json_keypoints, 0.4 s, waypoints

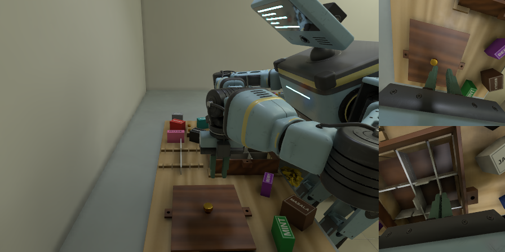R 321 -115 67, 0 0 -100, 0 -100 0, 3. L 451 218 142, 0 -1 -100, -100 0 0, 21. Base. Camera 558 754 511, -4 -92 -39, -100 4 2
{"right": {"points": [320.7, -114.8, 186.7, 320.6, -103.7, 66.7, 320.6, -126.8, 66.7]}, "left": {"points": [450.3, 218.9, 261.7, 430.2, 218.1, 141.6, 471.4, 218.1, 141.8]}, "base": [0.0, 0.0, 0.000]}

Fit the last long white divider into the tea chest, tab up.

{"right": {"points": [320.9, -114.9, 186.4, 320.7, -96.4, 66.3, 320.7, -134.5, 66.5]}, "left": {"points": [450.5, 218.9, 261.7, 430.3, 218.1, 141.7, 471.5, 218.1, 141.8]}}
